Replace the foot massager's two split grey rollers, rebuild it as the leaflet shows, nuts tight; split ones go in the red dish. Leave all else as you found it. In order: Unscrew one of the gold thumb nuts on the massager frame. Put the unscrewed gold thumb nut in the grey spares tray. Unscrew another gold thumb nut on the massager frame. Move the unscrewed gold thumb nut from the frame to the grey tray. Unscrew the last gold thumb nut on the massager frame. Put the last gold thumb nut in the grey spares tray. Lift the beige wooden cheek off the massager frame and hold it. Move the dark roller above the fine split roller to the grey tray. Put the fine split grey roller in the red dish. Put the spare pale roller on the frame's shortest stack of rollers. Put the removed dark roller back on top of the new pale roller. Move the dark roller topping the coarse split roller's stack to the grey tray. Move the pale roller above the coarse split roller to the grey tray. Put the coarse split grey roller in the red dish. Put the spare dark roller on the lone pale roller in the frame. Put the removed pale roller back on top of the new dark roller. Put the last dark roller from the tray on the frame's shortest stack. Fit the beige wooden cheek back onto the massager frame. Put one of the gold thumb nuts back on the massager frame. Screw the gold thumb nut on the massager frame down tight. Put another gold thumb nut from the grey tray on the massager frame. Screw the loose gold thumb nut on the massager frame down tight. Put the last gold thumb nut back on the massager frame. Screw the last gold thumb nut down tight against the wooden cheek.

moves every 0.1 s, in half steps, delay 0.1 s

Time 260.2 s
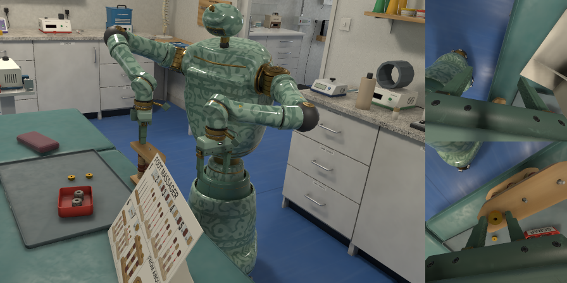C522 R447649605500600500536500407035e409563658 L512645537500600499418500443087e582597555

R501500501501404499500
R499500501500394500500
R499500501501392501500
R501500501501392501500
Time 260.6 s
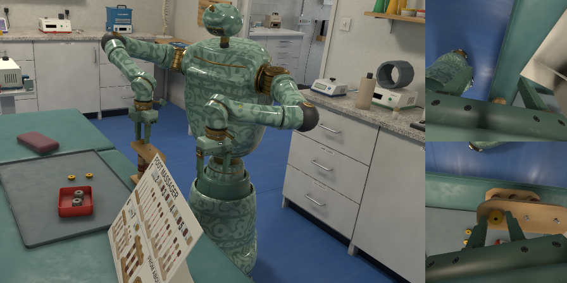C522 R447649605500600500591500458035e406571660 L512645537500600499418500443087e582597555

R501500501500394500500
R501500501500394500500
R501500501501394501500
R501500501501394501500
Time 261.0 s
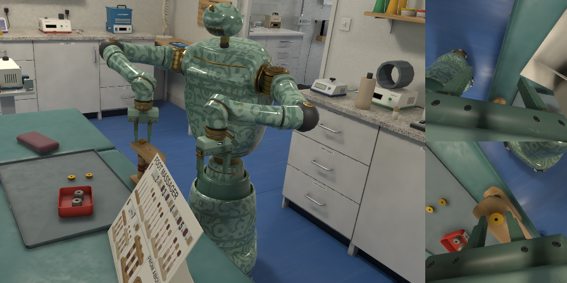C522 R447650605500600500593500536035e404578660 L512645537500600499418500443087e582597555

R500500500500394500500
R499500501501394499500
R500500503501394501500
R501500501501394501500
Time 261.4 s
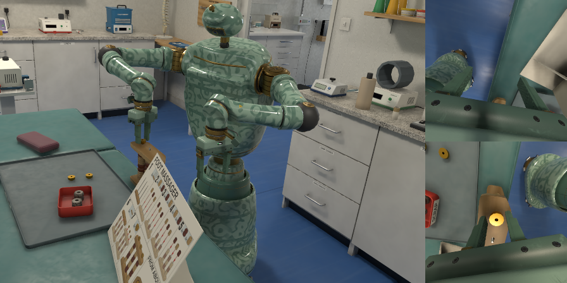C522 R447650605500600500539500592035e402584661 L512645537500600499418500443087e582597555

R501500501500392500500
R501500501500394500500
R501500501500394500500
R501500501501394501500
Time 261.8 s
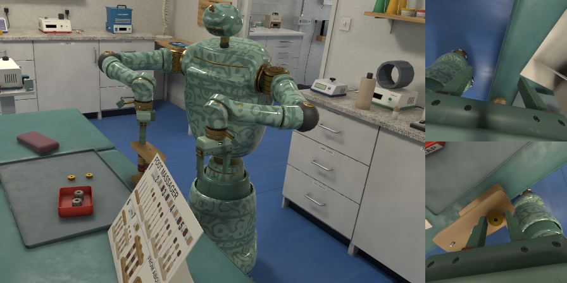C522 R447650605500600500461500592035e402591662 L512645537500600499418500443087e582597555

R499500501501394501500
R500500500500392500500
R501500501501392499500
R501500501500394500500
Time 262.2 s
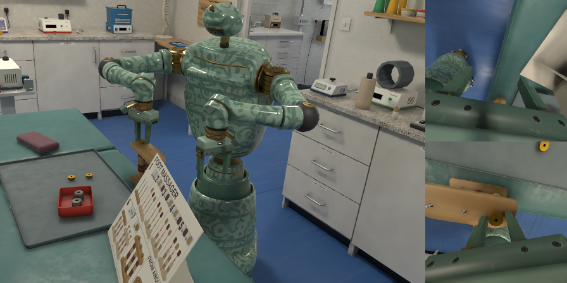C522 R447650605500600500406500535035e402597662 L512645537500600499418500443087e582597555

R501500501500394500500
R500500503501394501500e506536500
R500500503501394501500
R500500500501394499500
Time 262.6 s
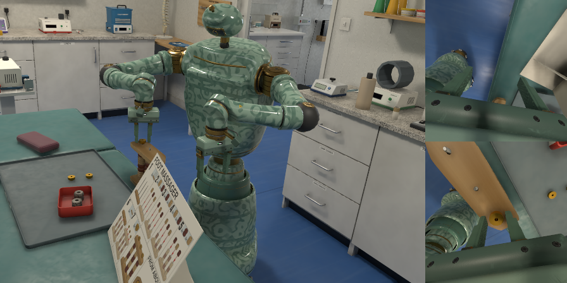C522 R447650605500600500410500457035e404604662 L512645537500600499418500443087e582597555

R500498500501418499500
R501500501500460500500
hold
hold
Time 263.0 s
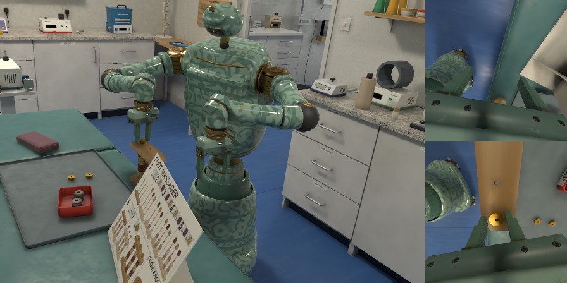C522 R447650605500600500432500427035e404607662 L512645537500600499418500443087e582597555

R500498500500500500486
hold
hold
hold
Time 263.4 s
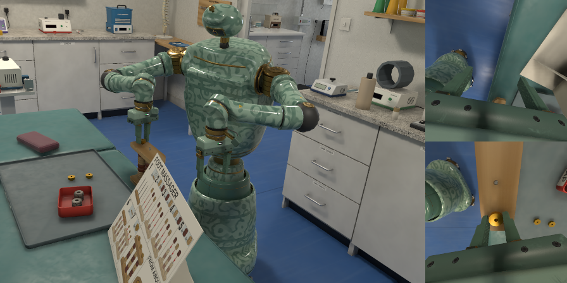C522 R447650605500600500432500426026e404607662 L512645537501600499418500443087e582597555

R501498501500524500500
R501498501499566501494
R501498501499598501500
R501498501499608501500
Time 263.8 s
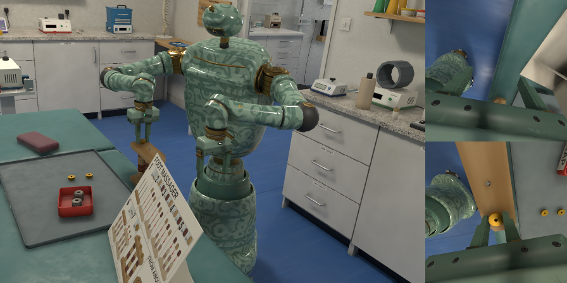C522 R447650605500600500408500461026e403603662 L512645537500600499418500443087e582597555

R500498500499606501500
R500498500499606501500
R500498500499608501500
R500498500499606501500e497476500
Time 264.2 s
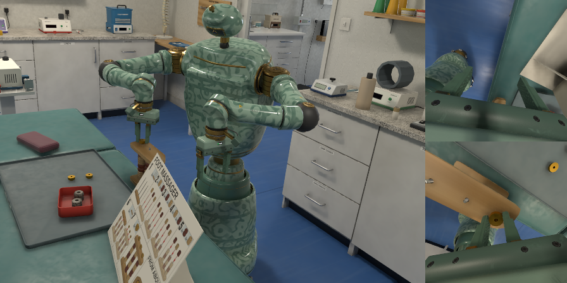C522 R447650605500600500408500540026e402596662 L512645537500600499418500443087e582597555

R500498500499606501500
R500498500499606501500
R501498501500606500500
R500498500499608499500
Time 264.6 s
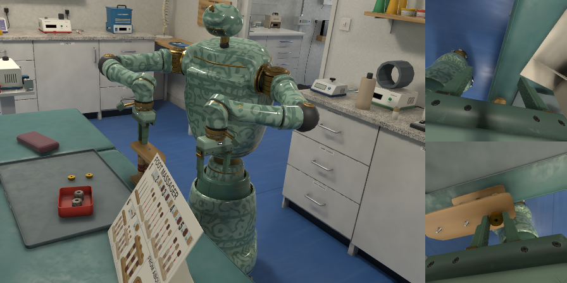C522 R447650605500600500465500594026e402590661 L512645537500600499418500443087e582597555

R500498500497608500500
R499498501499606501500
R499498501499606501500
R499498501500606500500
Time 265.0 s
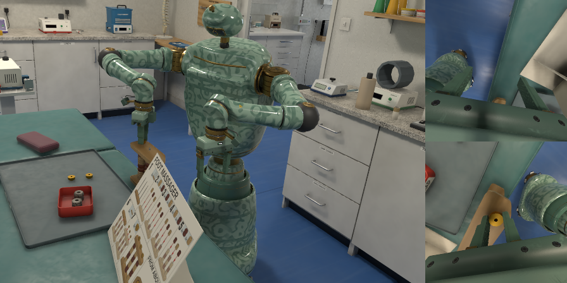C522 R447650605500600500543500590026e402584661 L512645537500600499418500443087e582597555

R500498503500608500500
R501498501499608501500
R501498501499608501500
R501498501499606501500
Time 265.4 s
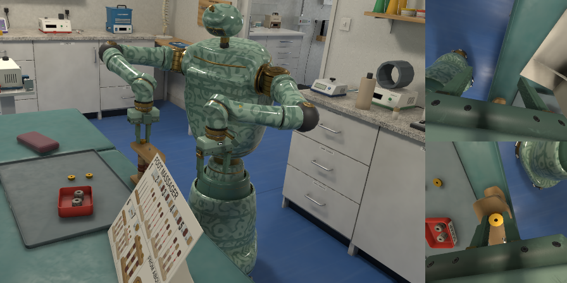C522 R447650605500600500595500531026e404577660 L512645537501600499418500443087e582597555

R500498503500606500500
R499498501499606499500
R501498501497606500500
R501496501499606501500
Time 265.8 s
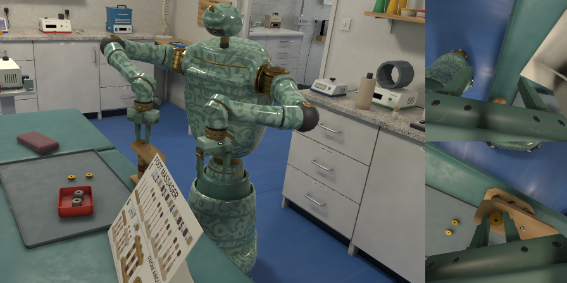C522 R447650605500600500588500453026e406570659 L512645537501600499418500443087e582597555

R501496501500606500500
R501498501499608499500
R501496501500582500500
R500496500500540500500
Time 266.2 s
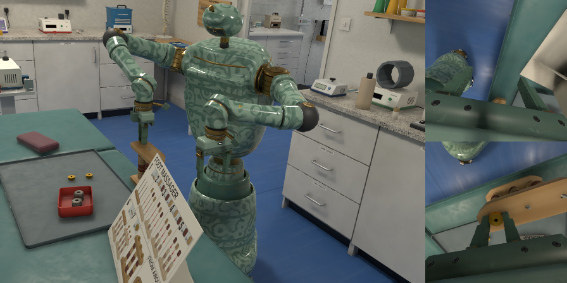C522 R447650605500600500534500406026e409564658 L512645537501600499418500443087e582597555

hold
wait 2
R503496500
hold
R504494498
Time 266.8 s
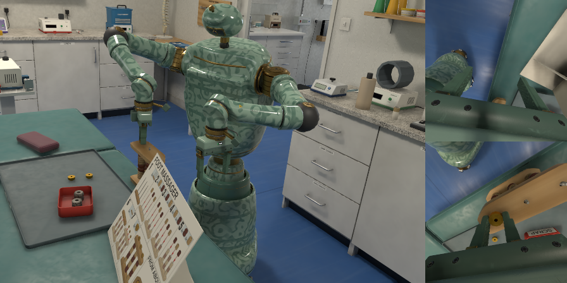C522 R447650605500600500530501405026e409563658 L512645537500600499418500443087e582597555

hold
R503496500
hold
hold
R501496501499500499510
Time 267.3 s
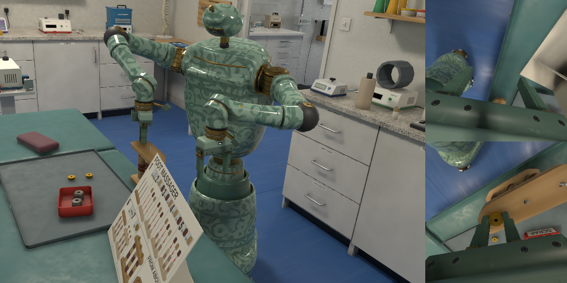C522 R447650605500600501530501405026e410563658 L512645537501600499418500443087e582597555

hold
hold
hold
R500500500500476500500
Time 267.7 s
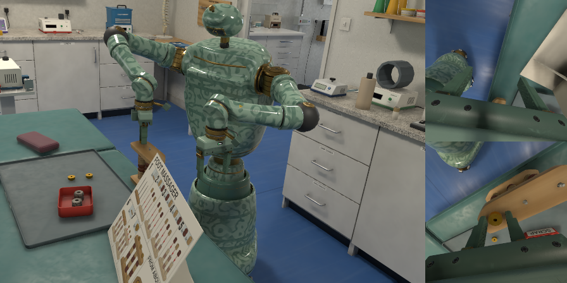C522 R448650605500600500530500405036e409563658 L512645537500600499418500443087e582597555

R501500501501434501500
R501500501501404501500
R499500501500394500500
R499500501500394500500
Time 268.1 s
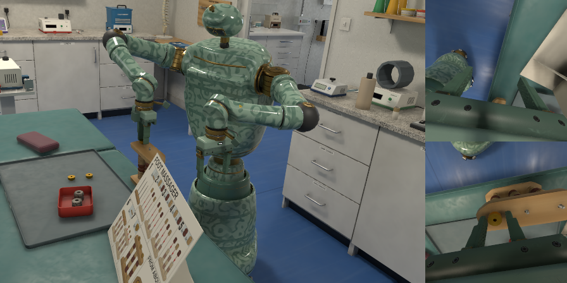C522 R448650605500600500574500432036e406569659 L512645537500600499418500443087e582597555

R501500501500394500500
R501500501501394501500
R500500500501394501500
R500500500500394500500
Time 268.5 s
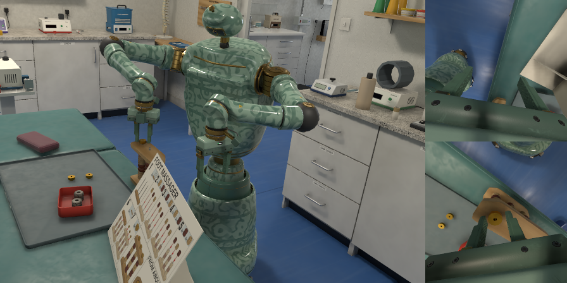C522 R448650605500600500600500506036e404576660 L512645537500600499418500443087e582597555

R499500501500394500500
R500500503501394501500
R501498501501394501500
R501498501501392499500
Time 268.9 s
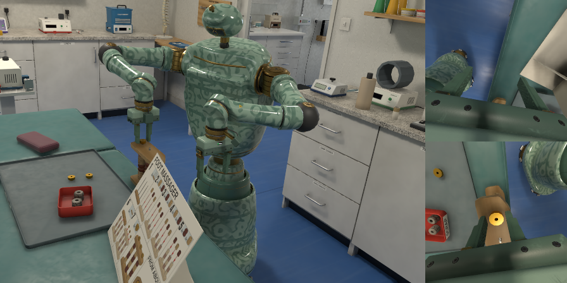C522 R448650605500600500565500576036e403583661 L512645537500600499418500443087e582597555

R500500500501392499500
R500500500500394500500
R501500501500394500500
R501500501500394500500
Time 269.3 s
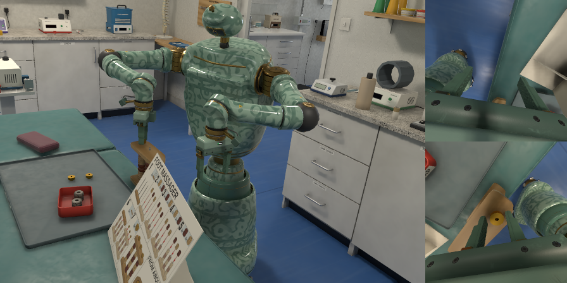C522 R448650605501600500490500599036e402589661 L512645537500600499418500443087e582597555

R500500500500394500500
R499500501500392500500
R501500501500392500500
R501498501500392500500
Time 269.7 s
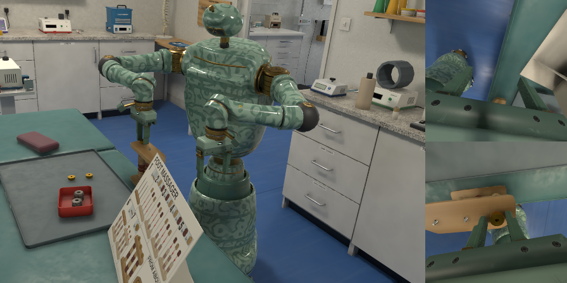C522 R447650605501600500421500562036e402596662 L512645537500600499418500443087e582597555

R501498501500392500500
R501500501500394500500
R501500501500394500500e506536500
R500500500500394500500
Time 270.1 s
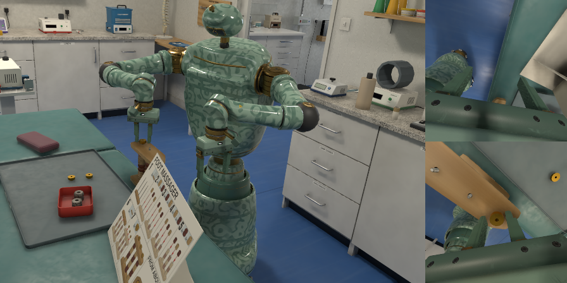C522 R448650605501600500401501486036e403602662 L512645537500600499418500443087e582597555

R499500501501394501500
R501500501501418501500
R501500501500460500500
hold
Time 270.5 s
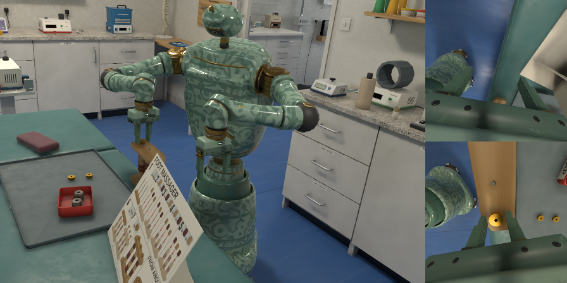C522 R448650605500600501431500427036e405607662 L512645537500600499418500443087e582597555

R500498500
R500498500500500500485
hold
hold
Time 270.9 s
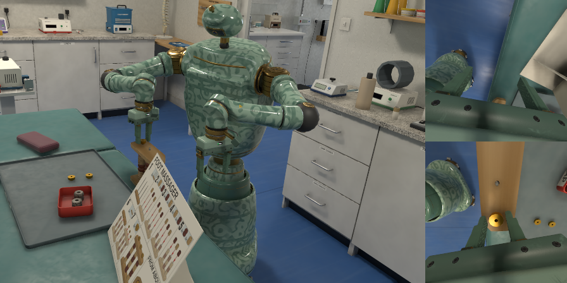C522 R448650605500600501432500426026e404607662 L512645537500600499418500443087e582597555

hold
R501498501500524500500
R501498501499568501494
R501498501499598501500
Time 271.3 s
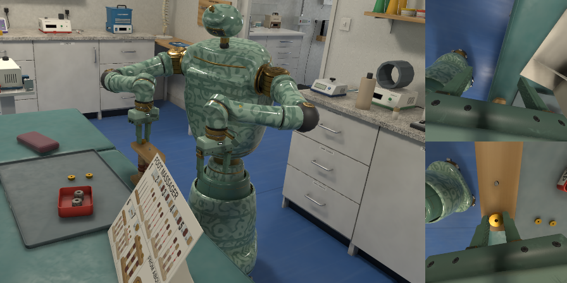C522 R448650605500600500423500437026e404605662 L512645537501600499418500443087e582597555

R501498501497606500500e494474500
R500498500497606500500
R500498500500608500500
R501498501500606500500
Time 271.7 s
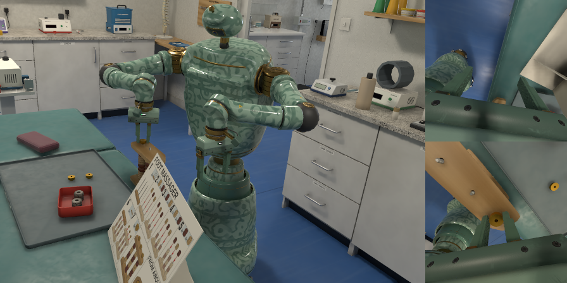C522 R448650605500600500401500510026e403599662 L512645537501600499418500443087e582597555

R501498501499606501500
R501498501499606501500
R503498500500606500500
R503498500500606500500
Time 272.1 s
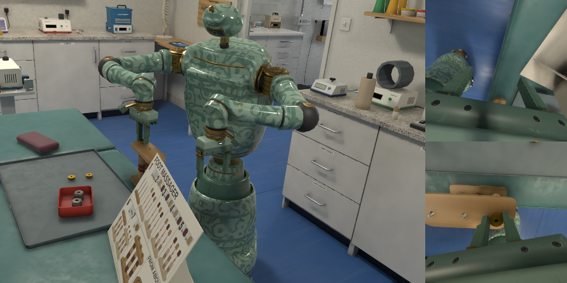C522 R447650605500600500439500579026e402592662 L512645537501600499418500443087e582597555

R501498499499606501500
R501498499499608501500
R501498499497608500500
R503498497497608500500
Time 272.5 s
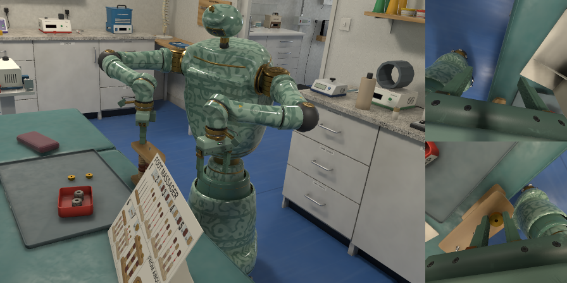C522 R447650605500600500515500599026e402585661 L512645537501600499418500443087e582597555

R503498497497606500500
R503498497497606500500
R503498497499606499500
R503498497499606499500
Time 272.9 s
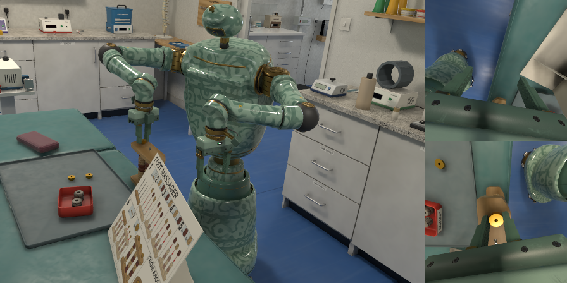C522 R448650605500600500581500558026e404578660 L512645537501600499418500443087e582597555

R501498499497608500500
R500498500499608501500
R500498500499606501500
R500498500499606501500
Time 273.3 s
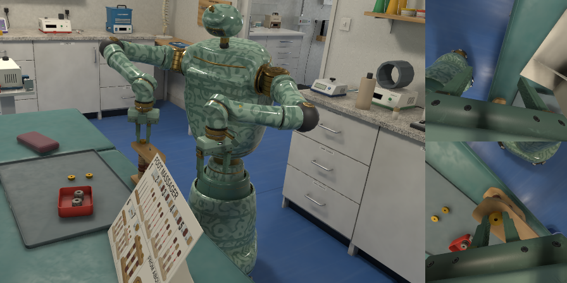C522 R448650605500600500598500481024e406572659 L512645537501600499418500443087e582597555

R503496500499608501500
R503496500497608500500
R503498500497606500500
R501498499497582500500
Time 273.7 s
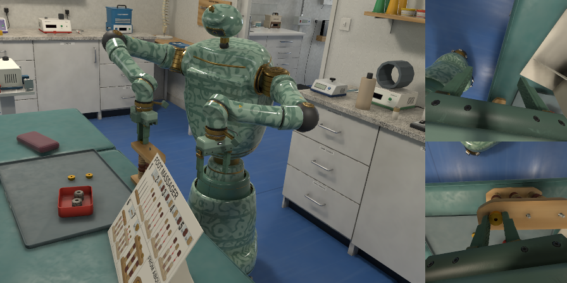C522 R448650605500600500554500416024e409564658 L512645537501600499418500443087e582597555

R501496499500540500500
hold
hold
hold
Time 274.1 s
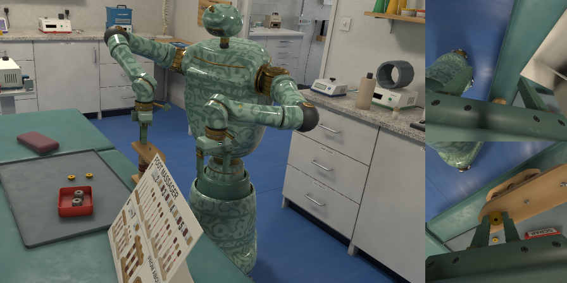C522 R448650605500600501529501404024e410563657 L512645537501600499418500443087e582597555

R501498499497498500511
hold
R501498499500500500500
hold
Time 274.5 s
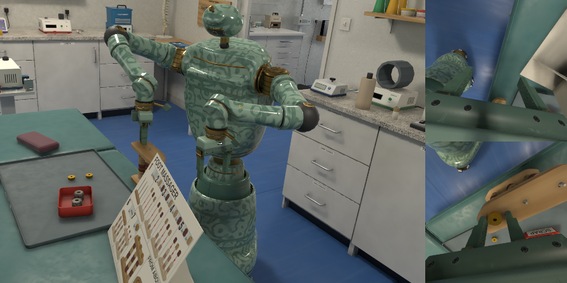C522 R448650605500600500529500404035e410563657 L512645537500600499418500443087e582597555

R499500501500476500500
R499498501500432500500
R500498503500402500500
R501500501500394500500
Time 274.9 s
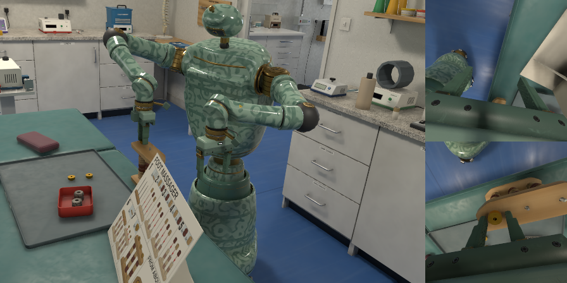C522 R448650605500600500566500425035e407567659 L512645537500600499418500443087e582597555

R500500500501394501500
R500500500501394501500
R501500501503394500500
R500500503503394500500
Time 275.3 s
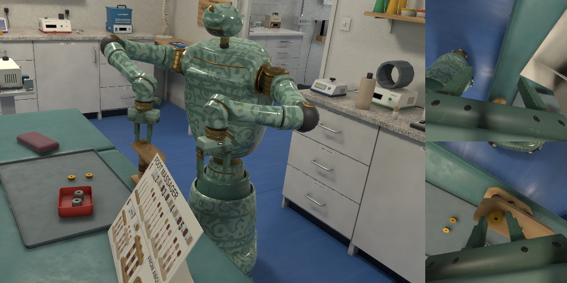C522 R448650605500600500600500496035e405574659 L512645537500600499418500443087e582597555

R499500501500392500500
R500500500500392500500
R501500501500394500500
R501500501500394500500
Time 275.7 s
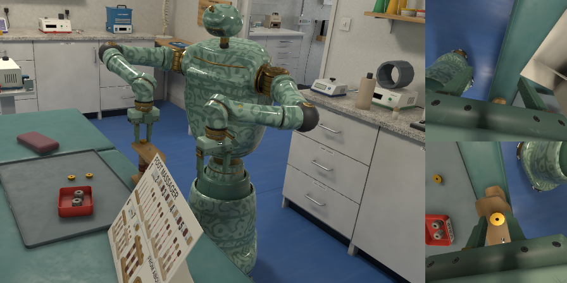C522 R448650605500600500572500570035e403581661 L512645537500600499418500443087e582597555

R501500501500394500500
R501500501501394501500
R500500500501394501500
R500500500500394500500
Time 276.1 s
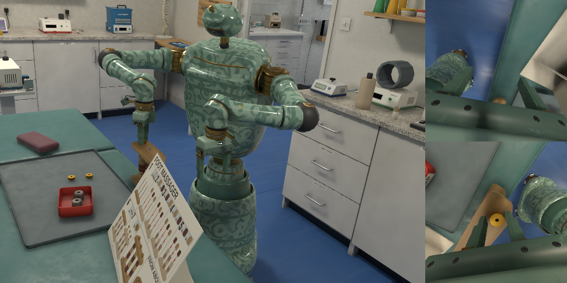C522 R448650605500600500499500600035e402587661 L512645537500600499418500443087e582597555

R500500503500394500500
R500500503500394500500
R501498501501394501500
R501498501501392501500e503536500
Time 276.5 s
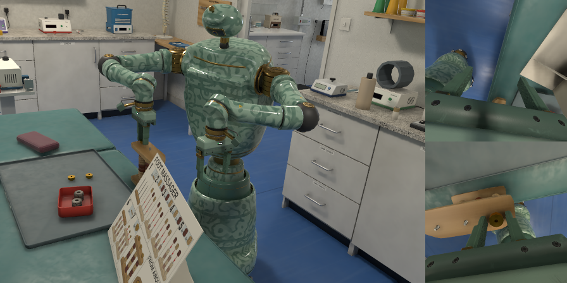C522 R448650605500600500428500569035e402594662 L512645537500600499418500443087e582597555

R501500501501392499500
R500502500501394499500
R500500500500394500500
R501498501500394500500
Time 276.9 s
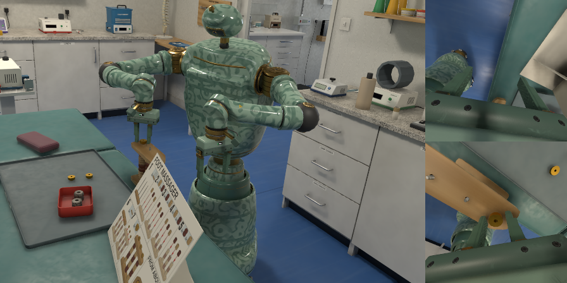C522 R448650605500600500400500495035e403601662 L512645537500600499418500443087e582597555

R501498501500394500500
R500500500501394501500
R500500500501416501500
R501500501500460500500
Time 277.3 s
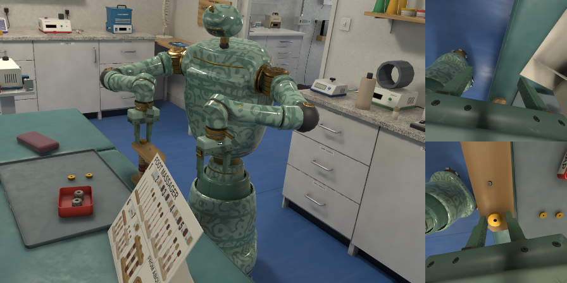C522 R448650605500600500429500429035e404607662 L512645537500600499418500443087e582597555

hold
hold
R500498500500502500486
hold
